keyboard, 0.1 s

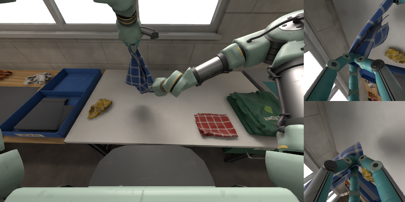R 13 393 440, -32 68 66, -47 49 -73, 0, tips 0 -6 147, 5 2 148, -9 5 149. L -83 182 479, -6 79 62, 22 61 -76, 0, tips 0 6 148, 7 -1 149, -8 -7 149. Base. Head 0 49. Camera 1430, 0 75 66, 100 0 0

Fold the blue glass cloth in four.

R> d7 w3 q1 l2 z31 L> a1 f4 w1 k1 e2 j1 z34
